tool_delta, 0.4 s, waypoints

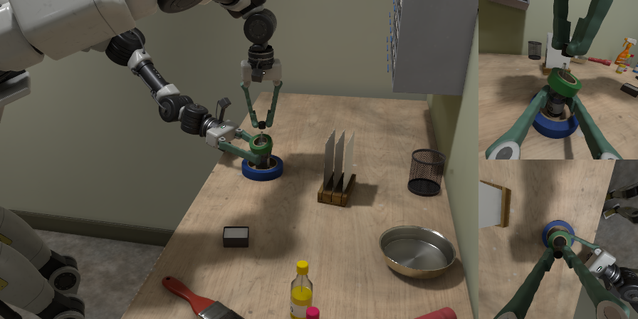R 44 520 1219, 0 100 0, -100 0 -3, 18. L 40 620 1222, 77 19 -61, -62 0 -78, 34. Camera 670, -1 46 89, 100 3 0

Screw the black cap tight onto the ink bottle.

R500500503500500500496 L500500500500499499494
